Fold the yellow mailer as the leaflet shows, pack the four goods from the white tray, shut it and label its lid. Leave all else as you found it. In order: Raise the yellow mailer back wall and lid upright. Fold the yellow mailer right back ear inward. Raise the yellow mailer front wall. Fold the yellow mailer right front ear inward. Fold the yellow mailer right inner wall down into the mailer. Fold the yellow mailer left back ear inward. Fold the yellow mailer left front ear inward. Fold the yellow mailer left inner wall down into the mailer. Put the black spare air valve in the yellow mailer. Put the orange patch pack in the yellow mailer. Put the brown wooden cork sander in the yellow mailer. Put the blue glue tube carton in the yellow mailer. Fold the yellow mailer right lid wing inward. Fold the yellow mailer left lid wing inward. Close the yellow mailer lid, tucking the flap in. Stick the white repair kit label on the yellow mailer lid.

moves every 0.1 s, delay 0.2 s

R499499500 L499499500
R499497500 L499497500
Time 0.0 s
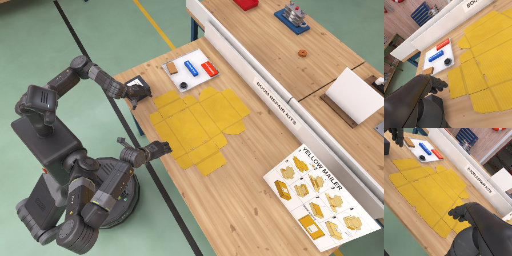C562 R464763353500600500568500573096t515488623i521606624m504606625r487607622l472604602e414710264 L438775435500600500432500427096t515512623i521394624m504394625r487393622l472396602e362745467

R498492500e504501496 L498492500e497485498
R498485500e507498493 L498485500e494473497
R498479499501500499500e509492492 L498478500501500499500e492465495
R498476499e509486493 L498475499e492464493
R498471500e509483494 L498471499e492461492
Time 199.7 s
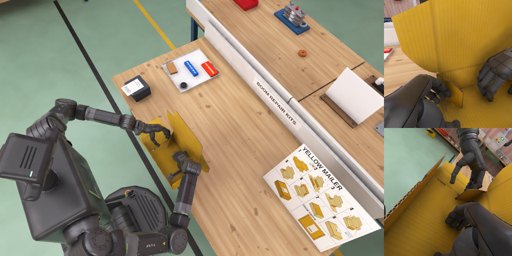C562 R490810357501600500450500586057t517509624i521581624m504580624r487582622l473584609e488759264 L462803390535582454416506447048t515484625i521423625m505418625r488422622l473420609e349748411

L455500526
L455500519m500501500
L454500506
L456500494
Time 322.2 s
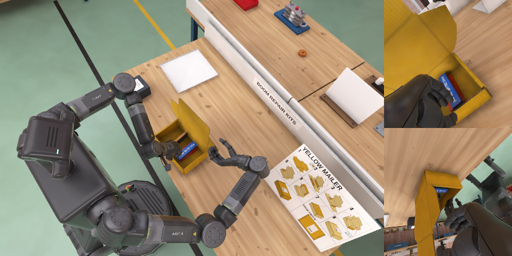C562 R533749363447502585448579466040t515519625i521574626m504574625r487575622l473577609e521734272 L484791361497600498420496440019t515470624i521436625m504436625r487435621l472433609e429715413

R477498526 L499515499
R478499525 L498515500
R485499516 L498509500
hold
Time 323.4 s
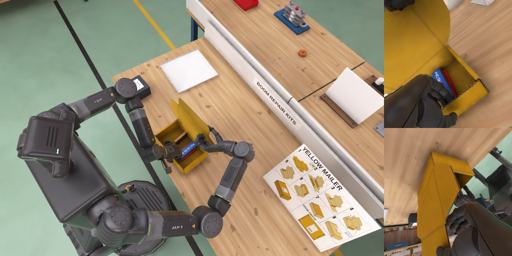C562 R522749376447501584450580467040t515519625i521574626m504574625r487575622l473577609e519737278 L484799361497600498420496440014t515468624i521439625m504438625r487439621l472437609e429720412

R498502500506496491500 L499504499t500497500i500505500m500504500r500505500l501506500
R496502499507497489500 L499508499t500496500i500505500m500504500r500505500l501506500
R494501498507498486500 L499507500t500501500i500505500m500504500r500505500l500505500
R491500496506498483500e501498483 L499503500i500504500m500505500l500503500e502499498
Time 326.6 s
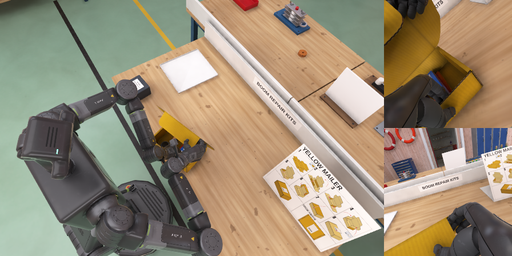C562 R508760369494564577599497510038t521520624i520574625m504573625r487571622l473573609e518739259 L484802361498600498420497440000t516459623i521446626m504449624r487453622l472451609e429721411

R499502500499500499500
R497502500t494500500i501500500m500501500r500502500l500502500
R496502500t494495501i501505501m500507501r500510500l500509501
R494502500t495488501i501511501m500513501r500513500l500518500
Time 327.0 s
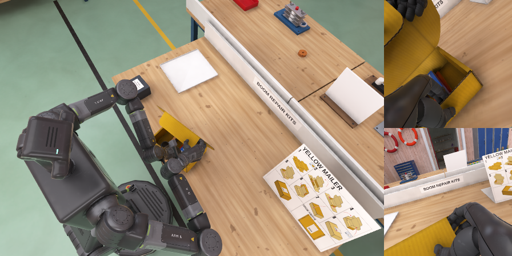C562 R508760369494564577599497511038t520520624i520574625m504571625r488567622l473569609e518738259 L484802361498600498420497440000t516459623i521446626m505449624r487453621l472451609e429721411

R493502501t496487500i501512500m500514500r500517500l500518499 Lt501464479m500506497r502505497
R493502499t496488499i501509499r500513500
R495501497t497492499i501506499m500504500
R500501492t497495499i500502500e501495491
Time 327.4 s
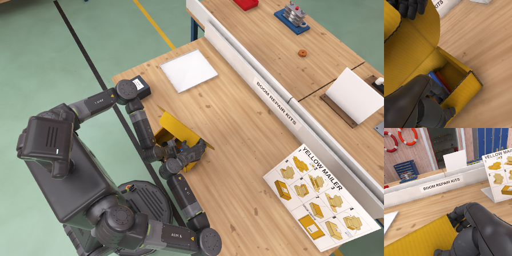C562 R506761369494564576599496510061t517509625i521586626m504585625r487583622l473588609e517740259 L484802361498600498420497440000t516459623i521446626m504449624r488453621l472451609e429721411

R507502485t497497499i500499500e501490481
R514502481500498500500t500501500
R519502479500495501500t501503501
R523501482499490502500
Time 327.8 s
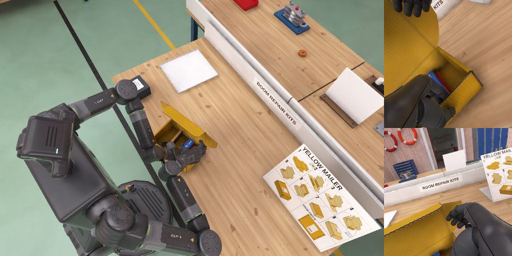C562 R507762365494565576599496511070t514503624i521588625m504587625r487588622l473590609e517736253 L484802361498600497420497440000t516459623i521447626m504449624r488453621l472451609e429721411

R527501488497485503500
R529501493497480504500
R530501496497478505500
R528500497497479505500e507464493
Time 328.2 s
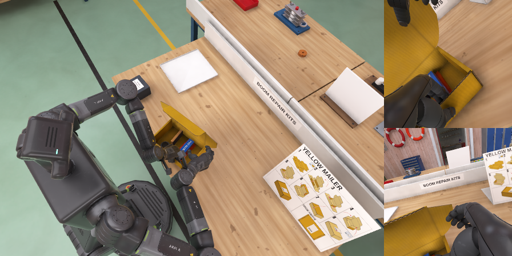C562 R517763358480566573597500526066t515506625i521588625m504587625r487588622l473590609e518725240 L484802361498600498420497440000t516459623i521447626m504449624r488453621l472451609e429721411

R522498499498483504500e508469500
R517497499499487503500e507475505
R513499499498489503500e507478508
R514499499498489502500e507481510
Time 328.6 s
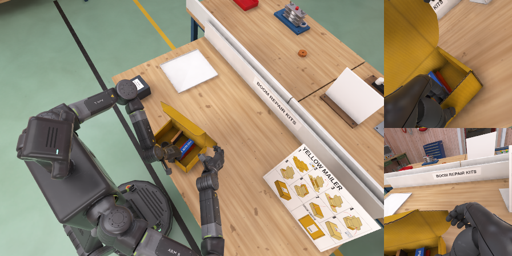C562 R527764357458566562586507550066t515506625i521588625m504587625r487588622l473590609e520713239 L484802361498600497420497440000t516459623i521447626m504449624r488453621l472451609e429721411

R514500499498490502500e505491509
R514499499499490502500 Lt500464479i497530483m500505498
R512500500499489502500
R513500501499488503500
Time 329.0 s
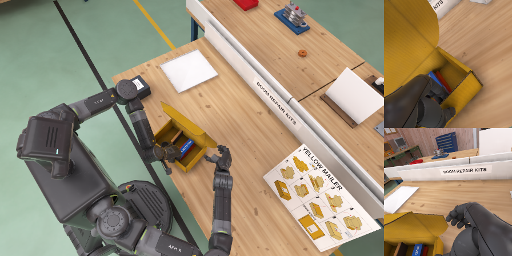C562 R533764356448566554578511561066t515506625i521588625m504587625r487588622l473590609e522709242 L484802361498600497420497440000t516459623i521447626m504449624r488453621l472451609e429721411

R519504506499486503500
R525509512499485503500
R530518522501487502500
R531524530502491502500
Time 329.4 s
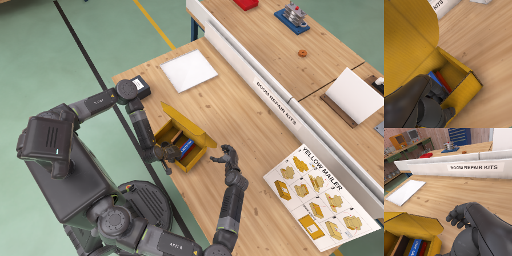C562 R540765357437564543566515574066t515506625i521588625m504587625r487588622l473590609e524716251 L484802361498600498420497440000t516459623i521447626m504449624r488453621l472451609e429721411

R526525531502495501500
R522523529502497500500
R520521525
R513515517501500499500
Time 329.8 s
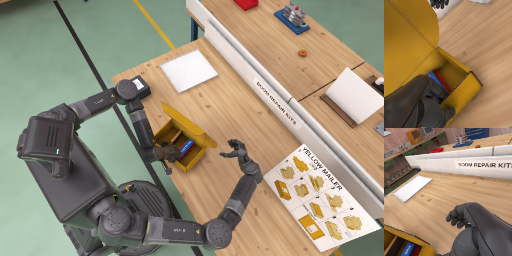C562 R551774368430561537556515582066t515506625i521588625m504587625r487588622l473590609e524726274 L484802361498600497420496440000t516460623i521447626m504449624r488453621l472451609e429721411

hold
hold
hold
hold
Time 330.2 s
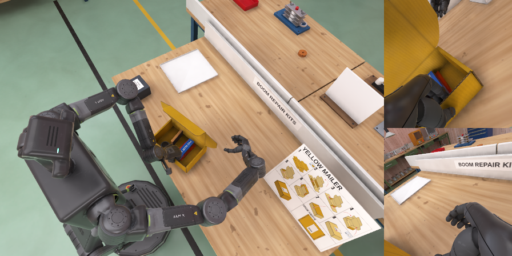C562 R555779375430561537555514582066t515506625i521588625m504587625r487588622l473590609e522728285 L484802361498600497420497440000t516459623i521447626m504449624r488453621l472451609e429721411

R489499508i500497501m500498500r500499500l500497500
R480498516t500506500i500494501m500495500r500493500l500494500
R473498521t500510500i500494500m500495500r500490500l500494500
R474498519m500495500r500495500l500494500e501499498
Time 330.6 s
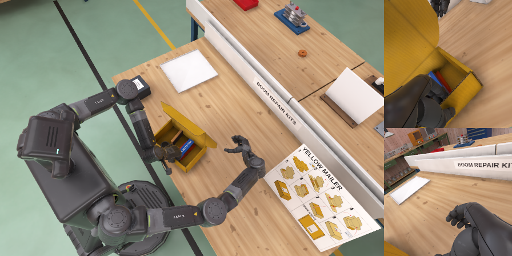C562 R553779376430561537555514582065t515506625i521586626m504586625r487588622l473588609e522729284 L484802361498600498420497440000t516459623i521447626m504449624r488453621l472451609e429721411

R475499515t500503500i500496500m500495500r500496500l500496500 Lt500465480
R478498507t500499500i500499500m500499500
R480499494t500508499i500494500m500498500
R480500482t500501500i500498500m500498500
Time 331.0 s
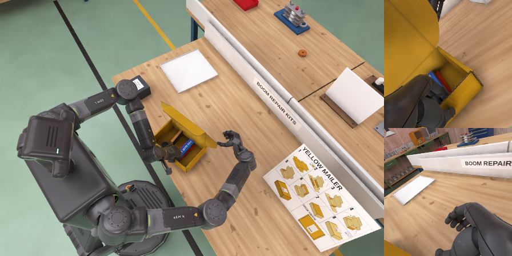C562 R543779383430561537555514582050t515515625i521580626m504580626r487579622l473581609e522728282 L484802361498600497420497440000t516459623i521447626m504449624r488453621l472451609e429721411

R479501477t500507499i500495499m500496499
R476502479t500497500i500501500m500498500
R473500487i500501500e501495477
R471498494t500494500m500501500e501493483
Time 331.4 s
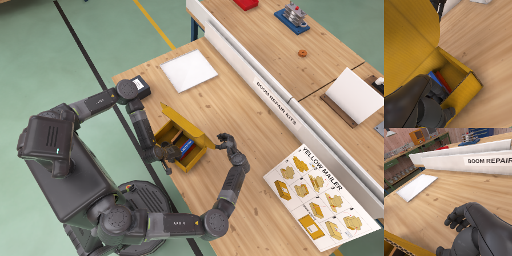C562 R536780376430561537556514582041t515520624i521575625m504577625r487578622l473580609e523728269 L484802361497600498420497440000t516460623i521447626m504449624r488453621l472451609e429721411

R471493504t500493501e503491495
R472489512t501491501
R474486520t503489501 Lt500463479i497530483m501504499r500503498
R477484523t505490501
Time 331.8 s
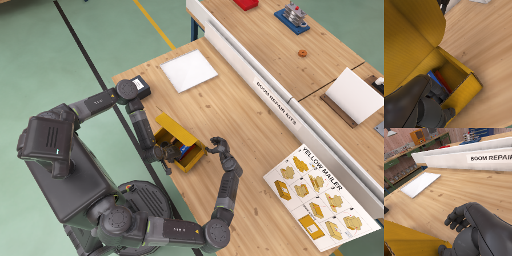C562 R527778374430561537556514582041t512521623i521577625m504577625r487578622l473580609e524724265 L483802361497600498420496440000t515460624i521447626m504450624r489454621l472451609e429721411

R483483526t506492501
R488484526t507495501 Li497531482m500502498r500501500
R494489519t506499500 L499499498500501500500
Rt505502500
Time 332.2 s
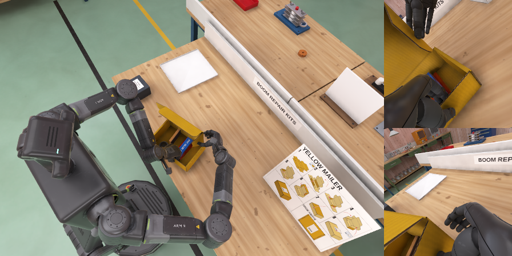C562 R519773383430561537555514582052t513510624i521577625m504578625r487578622l473580609e525721272 L484802362497600498420497440000t515460624i521447626m504450625r488454620l472451609e429721411

Rt504504500
Rt504505500
Rt503506500
R497498502t500501500i500495500m500495500r500494500l500494500
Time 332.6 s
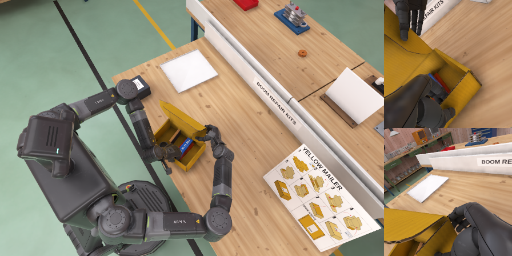C562 R519771386430561537555514582052t516510624i521577625m504578625r487578622l473580609e525721273 L484802361497600498420497440000t515460623i521447626m504450624r488454621l472451609e430721411

R495497504502501499500t499499500
R493496506503502498500t499499500i500495500m500495500r500494500l500494500
R492497506503502497500i500495500m500495500r500494499l500494500
R493497505502501498500i500495500m500495500r500494500l500495500
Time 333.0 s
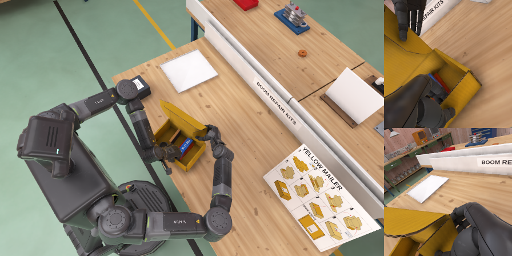C562 R518771387431561538556512582047t515511624i521573625m504573625r487573622l473575609e525721273 L484802361497600498420497440000t515460623i521447626m504450624r488454621l472451609e430721411

Ri500495500m500495500r500494500l500495500
Ri500495500m500495500r500495500l500495500
Ri500495500m500495500r500494500l500495500
Ri500495500m500495500r500494500l500496500
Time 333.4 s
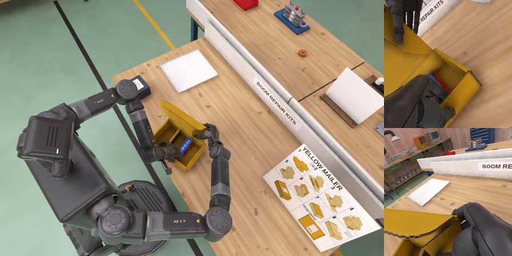C562 R516770388432561541557509582042t514510624i521567625m504567625r487566622l473569609e525720274 L484802361497600498420497440000t515460623i521447626m504450624r488454621l472451609e430721411

Ri500495500m500495500r500495500l500496500
Ri500495500m500495500r500494500l500496500
Ri500495500m500495500r500494500l500496500
Ri500495500m500495500r500499500l500496500
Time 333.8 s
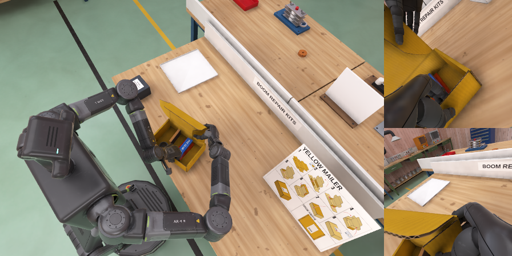C562 R516770388432561541557509582035t514510624i521561625m504561625r487559622l473563609e525720274 L484802361497600498420497440000t515460623i521447626m504450624r488454621l472451609e430721411

Ri500494500m500495500l500496500
Ri500494500m500495500l500496500
Rt501516499i500496498m500499499r500498499l500494500 Li497532481m501503499r500501500
Rt503534494i499489494m500496497r500496498
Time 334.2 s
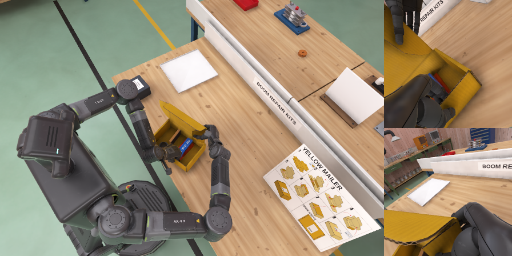C562 R516770388432561541557509582031t514509624i521555626m504556626r487557622l473558609e525720274 L484802361497600498420497440000t515460624i521447626m504450624r488454621l472451609e430721411

Rt505547486i498482490m501492495r501494498
Rt504539485i498480489m501491495 Lm500502500r500499500
Rt503528488i498479489m501489496l500499500
Rt501521492i497479491m500490497l500496500
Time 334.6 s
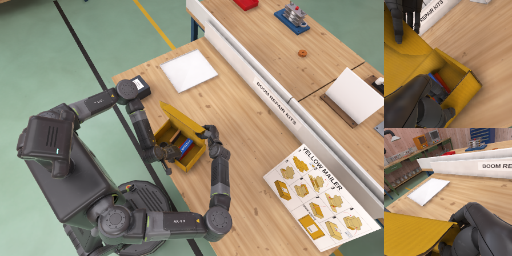C562 R516771388432561541557509582004t516532622i522550623m505551623r488553620l473553609e525720274 L484802361497600498420497440000t515460624i521447626m505449624r488454621l472451609e430721411

Rt501520493i498480492 Lm500503498r500502499
R499498501 Lm500502499r501504498
Rm500493497
hold
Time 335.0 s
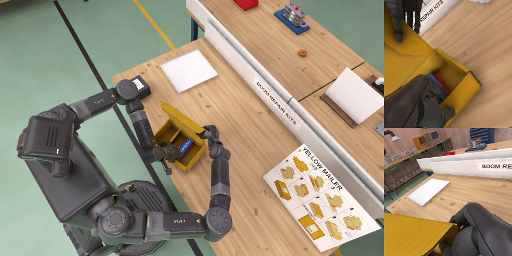C562 R516770388432561541557509581004t515529623i520547624m505549624r488552620l473550609e525720274 L484802361497600498420497440000t515460624i521447626m505449625r487454621l472451609e430721411

hold
Rt501512497i500492496m500497498
Rt500501500i500501500m500500499
Rt500499500m500501500r500501500l500501500
Rt500499500i500502500m500502500r500502500l500502500
Rt500499500i500502500m500502500r500503500l500503500
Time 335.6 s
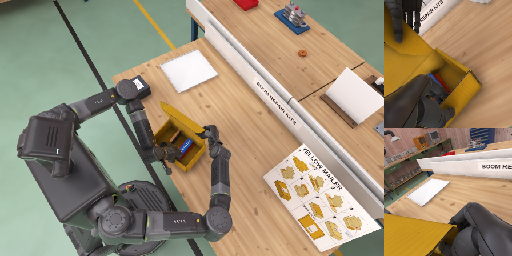C562 R517770389432561541557509582006t514527624i520548624m504549624r488551620l473549609e525720274 L484802361497600498420497440000t515460624i521447626m505449625r488454621l472451609e430721411

Rt500498499i500503500m500503500r500504500l500504500
R499499500t501494500i500516502m500513501r500510501l498512501
Rt501491500i500518501m500517501r500511501l499518500
Rr499512501l500515500
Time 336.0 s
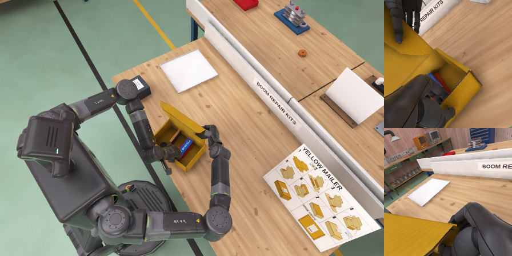C562 R516770389432561541557509582013t514524623i520551625m504552624r488555620l473553609e525720274 L484802361497600498420497440000t515460624i521447626m505449625r488454621l472451609e430721411

Rt502495500i500507499m500508500r499508501l501509500
Rt502499501i501503500m500503500l501504500
Rt502501501l500502500
R499498500t501503500
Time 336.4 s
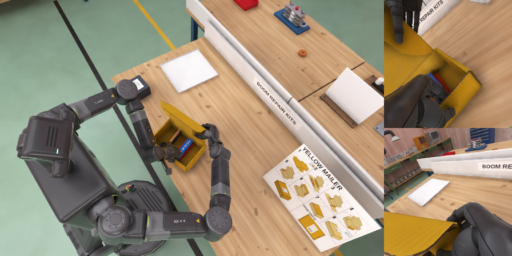C562 R517770388432561541557509582039t515514624i520568625m504569625r488569621l472570609e525720274 L484802361497600498420497440000t515460624i521447626m505449625r488454621l472451609e430721411

R500498498t501504500
R505497494t501504500
R513495488t501504500
R519493484t501504500
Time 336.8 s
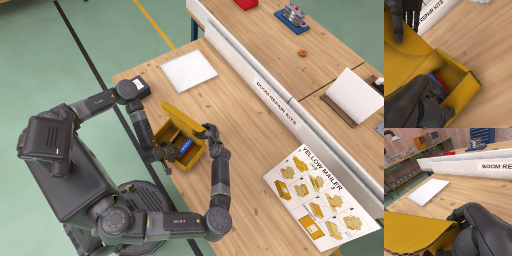C562 R517770388432561541557509582039t515515624i521569626m504569625r487569622l472572609e525720273 L484802361497600498420497440000t515460624i521447626m505449625r488454621l472451609e430721411

R520492482t500504500e500498486
R520492482t500504500
R520492482
R516494486t499500500
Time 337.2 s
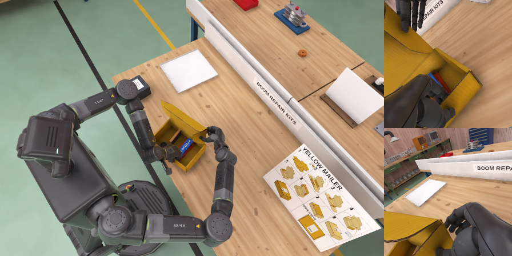C562 R525768382432561541557509582035t516519624i521569626m504569625r487569622l472572609e525720268 L484802361497600498420497440000t515460624i521447626m505449625r488454621l472451609e430721411

R507496492t499500500
Rt499502500
Rt500503500
Rt500504500
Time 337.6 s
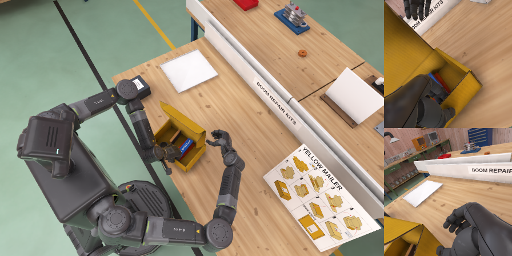C562 R530766377432561541557509582034t515520624i521569626m504569625r487569622l472572609e525720265 L484802361497600498420497440000t515460624i521447626m505449625r488454621l472451609e430721411

hold
hold
hold
R498500500
hold
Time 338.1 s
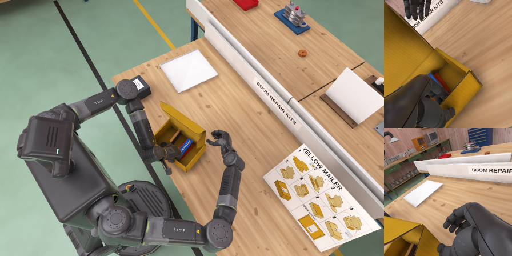C562 R530766377432561541557509582030t515524624i521569626m504569625r487569622l472572609e525720265 L484802361497600498420497440000t515460624i521447626m505449625r488454621l472451609e430721411

hold
hold
hold
L499499499e491517502
Le481534504
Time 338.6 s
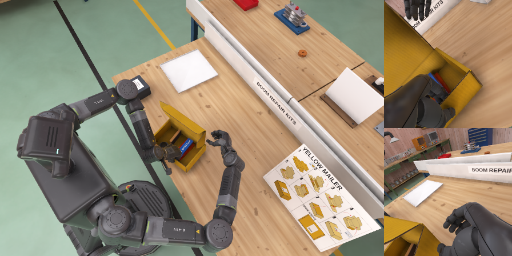C562 R530767377432561541557509582030t515525624i521569626m504569625r487569622l472572609e525721265 L484802361497600498420497440000t515460624i521447626m505449625r488454621l472451609e430721411

Le475544502
Le474543498
Le474542494
Le475541490
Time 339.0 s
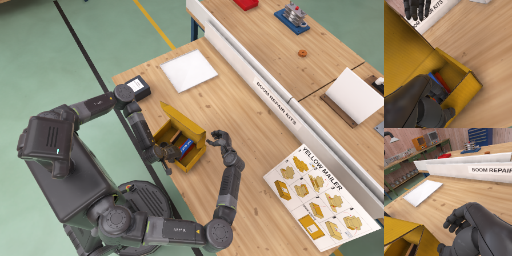C562 R530767377432561541557509582030t515525624i521569626m504569625r487569622l472572609e525720265 L484802361497600498420496440000t515460624i521447626m505449625r488454621l472451609e421736411

Le475540487
Le476538483
Le476537479
Le478535476
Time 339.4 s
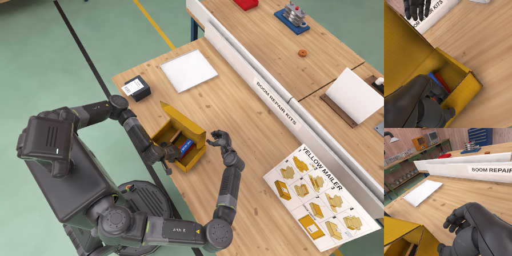C562 R530767377432561541557509582030t515525624i521569626m504569625r487569622l472572609e525720265 L484802361497600498420496440000t515460624i521447626m505449625r488454621l472451609e411752406

Le479533473
Le480531470
Lt500464479m500503498r500502499e484524473
hold
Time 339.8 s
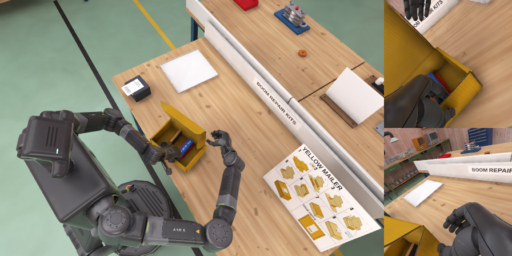C562 R530767377432561541557509582030t515525624i521569626m504569625r487569622l472572609e525721265 L484802361497600498420496440000t515460623i521447626m505449625r488454621l472451609e403765395

hold
hold
R497498491498500497500t500504500i500496500m500497500r500496500l500496500 Lt499475488i498522489m500502499
R495498481496500495500t500505500i500495500m500496500r500495500l500495500 Lt500494498i500505498m500501500r500501500
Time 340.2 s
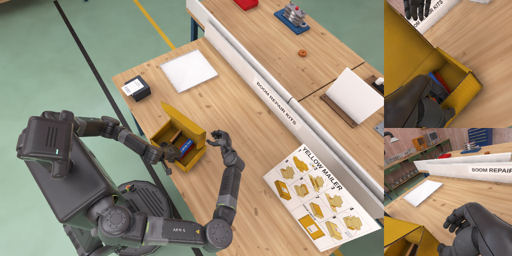C562 R530767377432561541557509582030t515525624i521569626m504569625r487569622l472572609e525721265 L484802361497600498420497440000t515460623i521447626m505449625r487454621l472451609e401768392

R493498475495500494500t500501500i500499500m500501500r500496500 Lt500501500i500499500m500499500r500499500l500499500
R492498475495499494500t500509498i500495499m500498500 L499497500500500500500t500501500i500498500m500498500r500498500l500498500
R493498476495499494500t500501500i500499500 L499486500500496500500t500501500i500498500m500497500r500497500l500497500
R492498477495499494500t500506499i500496499e498485480 L499473501500491500500t499502500i500498500m500497500r500497500l500497500
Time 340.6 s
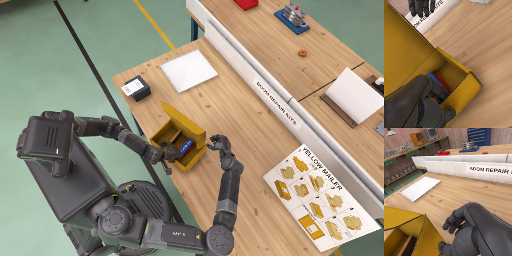C562 R528767368437568537558510581023t515529624i521566625m504568625r487565622l472567609e525716257 L484802361497600498420497440001t516463624i521445626m505448625r487453621l472450609e401768392

R489499478495499493500t501511497i499493498m500496499e498484482 L497465504499488499500t499506499i500493499m500492500r500492500l500491500
R486500481495499493500t500498500i500501500m500499500e498485485 L492465509498489499500t500513499i500488499m500487500r500487500l500483500
R482502485494499492500e499485490 L483469518497491497500t500516500i500484499m500485500r500483501l500481500
R478504490494499492500 L474475528495494496500t500516501i500484500m500484501r500482501l501482500
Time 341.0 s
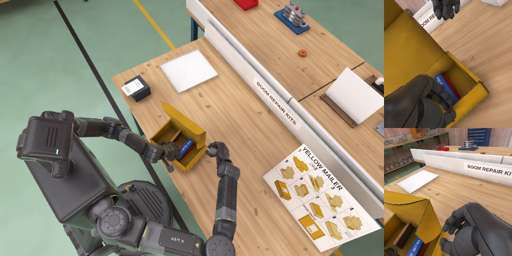C562 R525767359443576531558509581009t516538622i521560624m504563625r487565622l472567609e525709250 L483790362499600496429496430014t515468623i521439625m505440625r487444621l472440610e404767390

R472505494493499491500t500496501 L464482538493497495500t500509501m500488500l500488500
R468507496493499490500 L457486544491499494500r500489500l500493500
R464509499493498489500 L454489546491500493500e430491533
R462510502493498489500 L454490547491500493500e424483532
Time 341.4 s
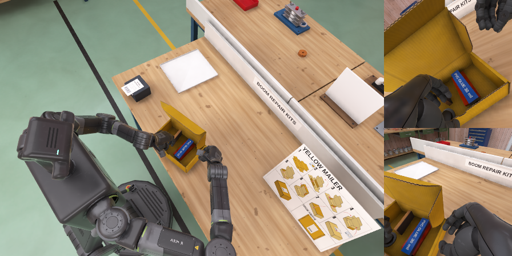C562 R516770356453585524558510581020t515529624i521564625m504564625r487565622l472567609e525705249 L470782375506599488433495426045t515483624i521423625m505423625r487426622l472422610e389768400

R461510506493499489500 L457490548490500493500
R462510508494500489500 L460491549490500493500
R462511510494499489500 L466492552489500492500
R463510512494499490500 L472494555488500491500
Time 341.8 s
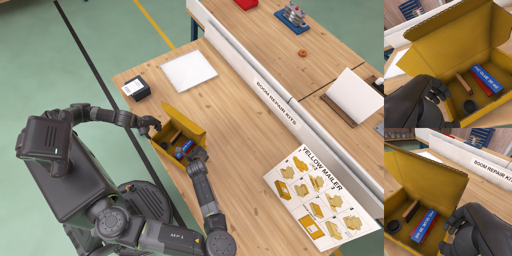C562 R501775357466593515558508581020t515529624i521564625m504564625r487565622l472567609e526708257 L453779394516595475432492427046t515483624i521423625m505423625r487422622l472421610e358759411

R463510515495499490500 L481497559486499490500
R463510517495499490500 L488498562485499489500
R465510519495499491500e496511556 L499500562484498488500
R466510521495499492500 L508501560485498487500
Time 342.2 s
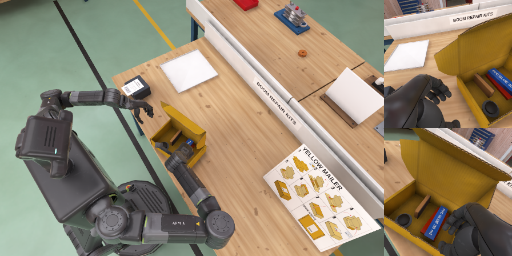C562 R487779362480598507558506581020t515529624i521564625m504564625r487565622l472567609e527714274 L445777416528586458431488429046t515483624i521423625m505423625r487422622l472421610e335742415

R468509522495499492500 L520503554486497488500
R468509522496499492500 L531504547488497488500
R468509522496499492500e478509556 L542506540489498489500
R469509521496499493500e476508552 L545507534490498490500
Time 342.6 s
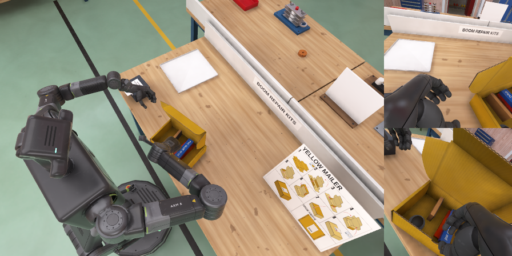C562 R474783370491600501557505582020t515529624i521564625m504564625r487565622l472567609e522718297 L451778438543571444431486429046t515483624i521423625m505423625r487422622l472421610e341744417

R480505514497500495500e483504534 L532504520494499494500
hold
L501499498
L499499496
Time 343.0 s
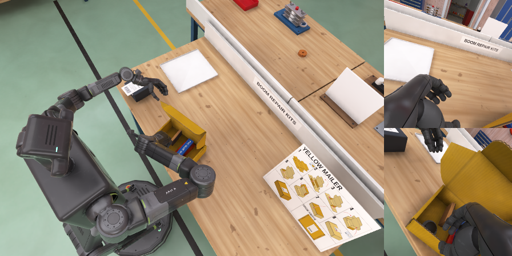C562 R466786376498600496557504582020t515529624i521564625m504564625r487565622l472567609e515720311 L464779448550561438430486430046t515483624i521423625m505423625r487422622l472421610e357751418

hold
hold
hold
R501500499 L501499499
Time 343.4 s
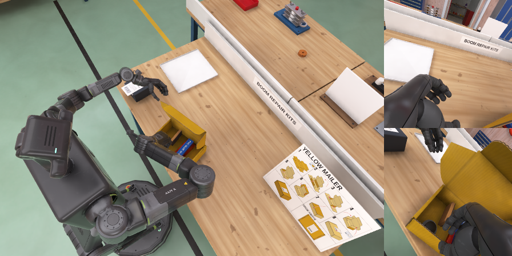C562 R466786376498600497557504582020t515529624i521564625m504564625r487565622l472567609e515720310 L464779448550561439431486429046t515483624i521423625m505423625r487422622l472421610e356751417

L501499498
R501499498 L501499498
hold
hold
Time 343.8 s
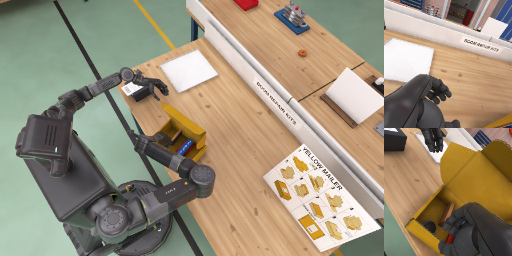C562 R466786376498600497557504582020t515529624i521564625m504564625r487565622l472567609e515720310 L464780448550561439431486429046t515483624i521423625m505423625r487422622l472421610e357751417

R500499499
R500503499 L501498498
R501511499 L504498497
R501519498500501500500 L507498495500501500500
R501522498 L509499494
